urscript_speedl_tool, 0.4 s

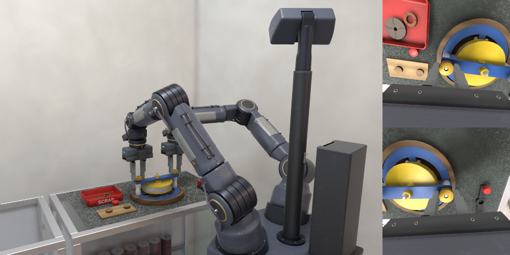R -64 420 1322, 0 100 0, 80 0 59, 28. L -205 420 1231, 0 100 0, 80 0 59, 28. Base. Camera 516, 0 18 98, 100 -1 0

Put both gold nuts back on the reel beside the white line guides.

speedl(in_tool([0.000, -0.001, 0.001, 0.00, 0.00, 2.25]), a=5) # right
rq_move(254) # right
speedl(in_tool([-0.002, 0.000, -0.001, -0.01, -0.01, 2.25]), a=5) # left
rq_move(254) # left
set_base([0.000, 0.000, 0.000])
